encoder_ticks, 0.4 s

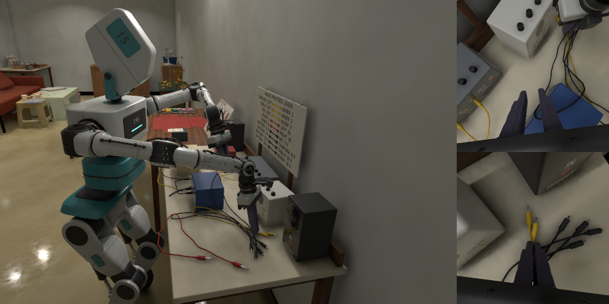R joints 90 7 -116 43 98 -64 55, 669 -143 19, 22 -7 -97, -32 -95 0, 3. L joints 109 29 -106 101 90 -67 50, 527 73 166, 32 -13 -94, -38 -93 0, 23. Torso joints 322. Base. Camera 661 -1071 696, -11 93 -36, 99 13 4
3067,2130,727,2532,3165,1316,2678,3,3285,2382,844,3197,3067,1283,2619,23,322,0,0,2048

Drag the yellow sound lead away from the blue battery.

3067,2130,728,2528,3166,1313,2673,0,3285,2382,844,3197,3067,1283,2619,23,322,0,0,2048
